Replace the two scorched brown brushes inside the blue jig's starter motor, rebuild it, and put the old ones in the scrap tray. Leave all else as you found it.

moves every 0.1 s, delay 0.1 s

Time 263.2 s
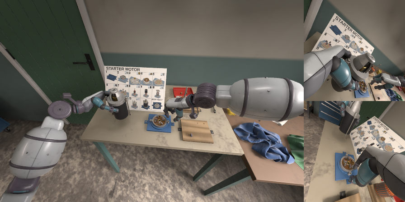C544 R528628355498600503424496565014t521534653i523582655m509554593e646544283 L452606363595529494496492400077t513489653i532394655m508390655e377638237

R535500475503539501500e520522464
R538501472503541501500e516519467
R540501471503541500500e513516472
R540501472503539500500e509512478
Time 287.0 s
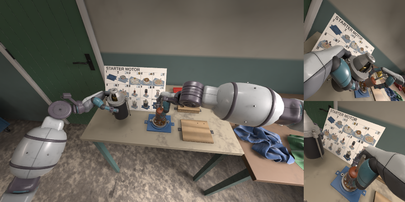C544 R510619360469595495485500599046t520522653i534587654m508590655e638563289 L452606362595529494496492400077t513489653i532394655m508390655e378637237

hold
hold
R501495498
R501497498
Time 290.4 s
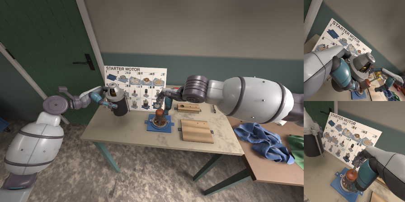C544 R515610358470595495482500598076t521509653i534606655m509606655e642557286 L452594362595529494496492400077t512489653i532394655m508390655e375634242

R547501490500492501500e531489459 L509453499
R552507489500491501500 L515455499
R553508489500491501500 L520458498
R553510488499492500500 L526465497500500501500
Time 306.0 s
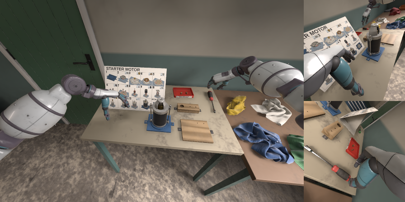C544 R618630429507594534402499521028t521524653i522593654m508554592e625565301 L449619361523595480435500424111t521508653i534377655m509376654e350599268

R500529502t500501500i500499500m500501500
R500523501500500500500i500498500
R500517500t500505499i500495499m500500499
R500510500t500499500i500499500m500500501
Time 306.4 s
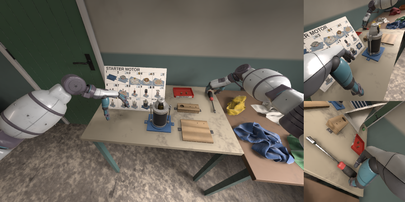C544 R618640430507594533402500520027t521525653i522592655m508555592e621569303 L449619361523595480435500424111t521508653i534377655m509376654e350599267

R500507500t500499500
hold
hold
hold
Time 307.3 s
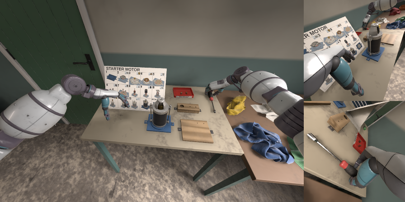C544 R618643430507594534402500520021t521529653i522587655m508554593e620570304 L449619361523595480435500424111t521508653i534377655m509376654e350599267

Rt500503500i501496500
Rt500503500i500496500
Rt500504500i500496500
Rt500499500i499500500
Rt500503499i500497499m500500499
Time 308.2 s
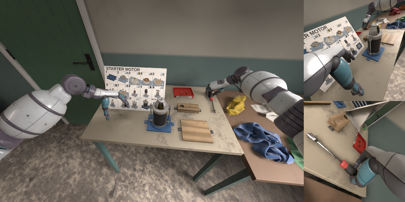C544 R618643430507594534402500520014t522533653i523582654m508554590e620570304 L449619361523595480435500424111t521508653i534377655m509376654e350599267

Rm500500496
Rm500500496
Ri501493498m500500496
hold
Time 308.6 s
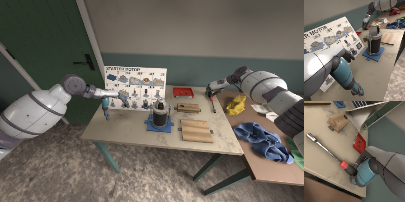C544 R618643430507594534402500520015t521533653i523582655m509554584e620570304 L449619361523595480435500424111t521508653i534377655m509376654e350599268

Rm500500496
hold
R500498500e502495500
R500494499499500500500t501508499m500502498
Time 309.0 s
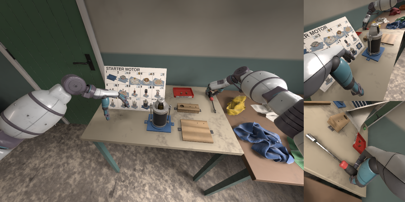C544 R618643430507594534402500520015t521533653i523582654m509554580e620570304 L449619361523595480434500424111t521508653i534377655m509376654e350599268

R500489499
R499482498496500501500
R499474497493500502500
R498466495490500502500
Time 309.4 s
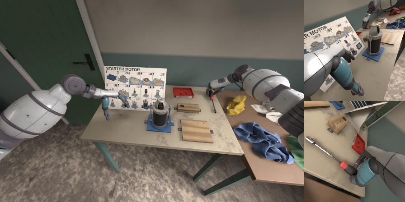C544 R618640429507595531402500520015t521533653i523582654m509556579e621567304 L449619361523595480435500424111t521508653i534377655m509376654e350599267

R498462491487500502500
R497459488485500503500
R496459484485500503500
R496461480485500503500
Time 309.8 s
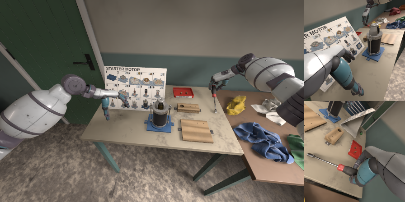C544 R617625425503599516402500520015t521533653i523582654m509556579e617559309 L449619361523595480434500424111t521508653i534377655m509376654e350599268

R496463476485500503500e504479499
R495466474486500503500e510482496
R495469472486500502500e513486490
R494472471487500502500t501508498i501492499e515490490
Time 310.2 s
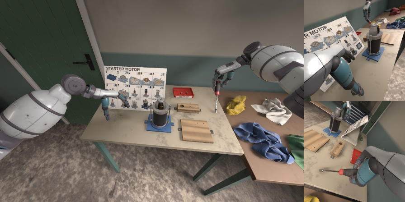C544 R615610415499600497402500520015t521534653i523582654m509556579e619551309 L449619361523595480434500424111t521508653i534377655m509376654e350599267

R494474471488501503500e517491489
R494478473489501503500
R495482476490500503500
R496487482492500502500
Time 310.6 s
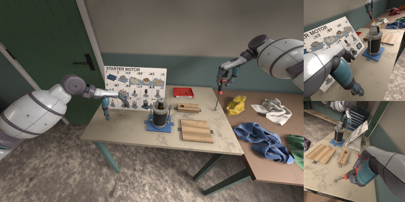C544 R612599402496598479402500520013t522535653i523581655m509556578e627547303 L449619361523595480435500424111t521508653i534377655m509376654e350599268

R497491488495500501500
R498494493497500501500
hold
hold
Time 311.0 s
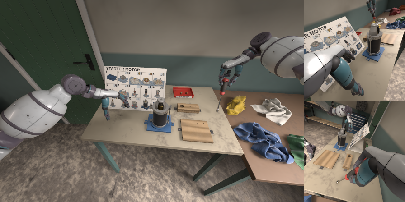C544 R611595397495596473402500520013t522535653i523581655m509556578e629547301 L449619361523595480435500424111t521508653i534377655m509376654e350599267

hold
R496495498501500500500t501511498i502488497m500499501
R492488494503499500500t502524492i504475491m500499503
R485477489505498499500t504539485i507462483
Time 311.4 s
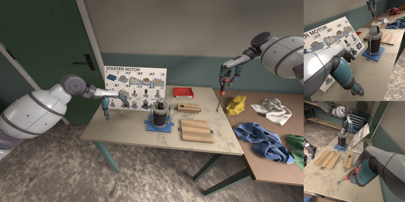C544 R611595397494596473402500520013t522535653i523581655m509556579e630547301 L449619361523595480434500424111t521508653i534377655m509376654e350599267

R478468484508498499500t505542482i508459481m500500501e527489474
R472459479510498499500t506542482i508458480m500501499e530486469
R468454476511497500500m500501498e528485468
R465451475512497500500
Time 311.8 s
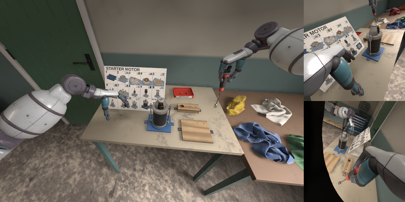C544 R603583391497599483402500517010t520537653i523579654m509555581e640543291 L449619361523595480435500424111t521508653i534377655m509376654e350599267

R464452474512497499500
R464453475512496499500
R463454476511496499500e511485483
R459457480509496500500e504484493
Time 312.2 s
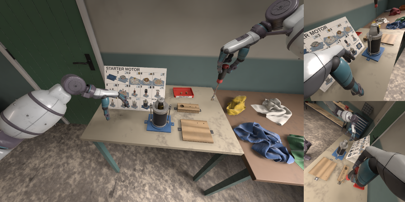C544 R589564381500600501401500513010t520537653i524579654m509556579e648537280 L449619361523595480435500424111t521508653i534377655m509376654e350599267

R455461483506496500500e497484503
R449469488503496500500e491489512
R445476492501496501500e487489517
R441482494500496501500t508542482e482490523
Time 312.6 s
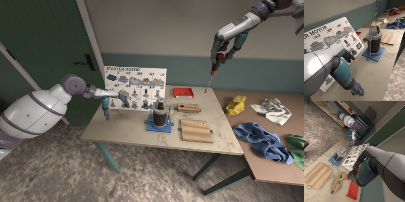C544 R571548375501599511400501507010t520537653i524579654m509556579e648531281 L449619361523595480434500424111t521508653i534377655m509376654e350599268

R441485493500496501500e480490524
R445490493500497500500e481493522
R453492494500497500500e481493521
R466495496e486496515
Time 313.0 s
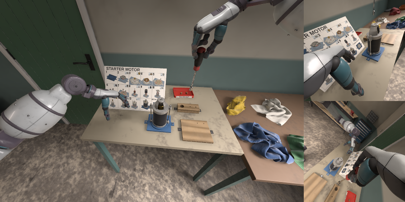C544 R547542372501599511400501502010t520537653i524579654m509556579e640527290 L449619361523595480434500424111t521508653i534377655m509376654e350599268

R479497498500498501500e492496508
R491498499e497499503
hold
hold
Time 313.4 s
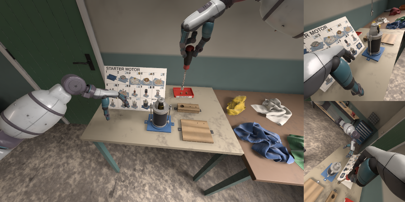C544 R537541370500599510400500499010t520537653i524579654m509556579e636525294 L449619361523595480434500424111t521508653i534377655m509376654e350599267

Rt509542482
hold
hold
hold
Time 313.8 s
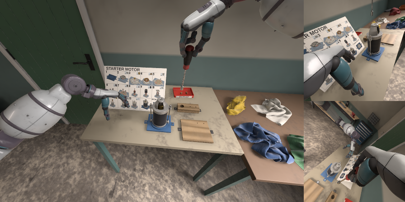C544 R537541370500599511400500499011t521537653i524579654m509556579e636525294 L449619361523595480435500424111t521508653i534377655m509376654e350599267

hold
R494500498500498500500
R486500497499495501500
R474500495498490501500
R463500493498486501500e477501522
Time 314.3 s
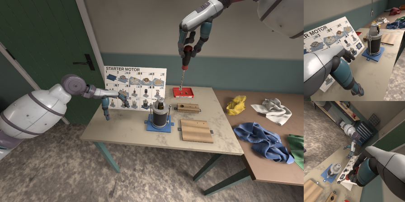C544 R534541370499599510400500496011t521537653i524579654m509556579e634526296 L449619361523595480434500424111t521508653i534377655m509376654e350599268

R451500490498482501500e468499528
R445501487498480502500e463502531
R445506486498479501500e460505531
R450515487498479501500e460509529
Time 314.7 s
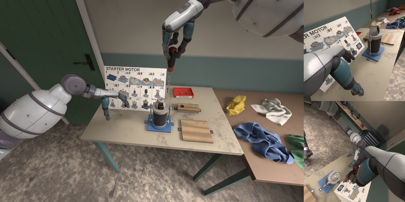C544 R513541365495600506405497469011t521537653i524579654m509556579e618527309 L449619361523595480434500424111t521508653i534377655m509376654e350599268

R460519490499481501500e467510522
R472524493500485500500e474513517
R485523495500489500500e485513510
R493516497500493500500e492509505
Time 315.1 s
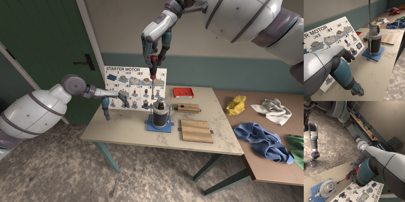C544 R499550361494600504415497447011t521537653i524579654m509556579e608532317 L449619361523595480434500424111t521508653i534377655m509376654e351599267

R499508499e497505502
Re500501500
Rt509542482i507459481
hold
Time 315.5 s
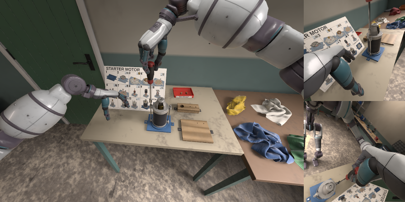C544 R497553361493600503418496443011t521537653i524579654m509556579e607533317 L449619361523595480434500424111t521508653i534377655m509376654e350599267

hold
hold
R498505500
R497509500
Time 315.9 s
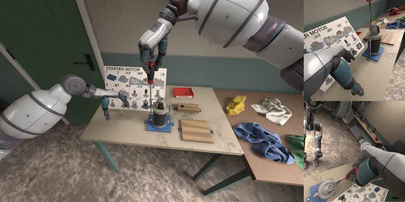C544 R497553361493600504418496444011t524536653i524579654m509556579e607533317 L449619361523595480435500424111t521508653i534377655m509376654e350599267

R497511500
R499508500
R500507500
R500508500
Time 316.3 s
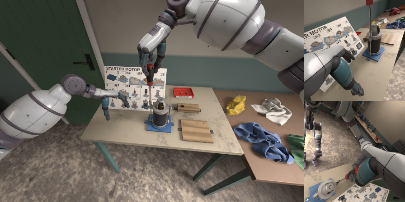C544 R497556361493600504418497444011t524536653i524579654m509556579e607535317 L449619361523595480435500424111t521508653i534377655m509376654e350599268

R500508501
hold
hold
hold
R502501501
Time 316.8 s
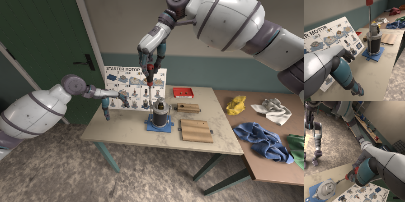C544 R497556360493600504418497444011t524537653i524579654m509556579e607535318 L449619361523595480435500424111t521508653i534377655m509376654e350599268

R503495501
R503494501
Rt505542482
hold
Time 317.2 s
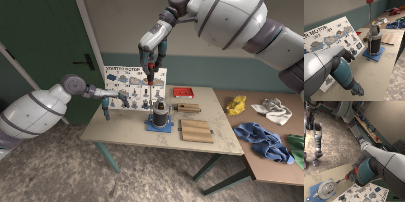C544 R497554360493600504418496444011t524536653i524579654m509556579e607534317 L449619361523595480435500424111t521508653i534377655m509376654e350599267

hold
hold
R500500501
Re500496500
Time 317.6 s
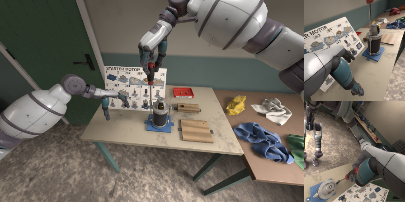C544 R498554360493600504418497444011t524536653i524579654m509556579e607534317 L449619361523595480435500424111t521508653i534377655m509376654e350599267

hold
hold
R500502500501500499500
R500505501502500498500
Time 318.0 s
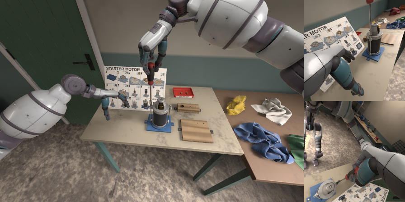C544 R498554360494600504418497444011t524536653i524579654m509556579e607533317 L449619361523595480435500424111t521508653i534377655m509376654e350599268

R499508500501500498500
R499508500500503499500
R499508500500521499500
R499508502500541499500e532490480
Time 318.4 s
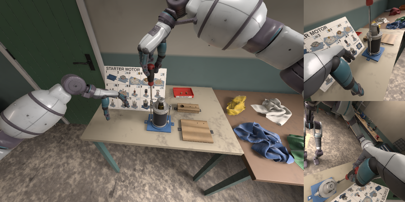C544 R497555361497600506412500453011t523537653i524579654m509556579e609533316 L449619361523595480434500424111t521508653i534377655m509376654e351599268

R499508502500549500500t505542482e537483475
R499508502501548501500t504542481i508459480e531481477
R499508502501546501500e524479480
R498508503501544501500e516476484
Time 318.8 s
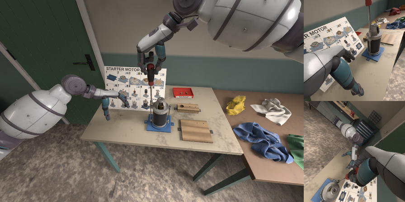C543 R496556361501600506400500510011t522537653i523579654m509556579e618526310 L449619361523595480434500424111t521508653i534377655m509376654e350599268

R498507503501542500500e509473488
R499507503501542500500e501473493
R499508503501542500500e495483500
R499507503501542500500
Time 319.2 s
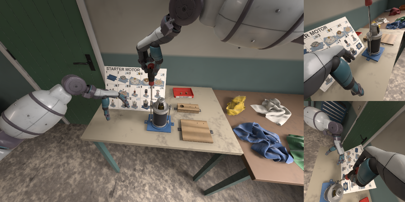C544 R496556362504600505428500569010t521537652i523579654m509556579e621514305 L449620361523595480434500424111t521508653i534377655m509376654e350599268

R499507503501543500500
R499507504501546499500e471476513
R499507504500549499500e460474517
R499507504501554499500e453475520
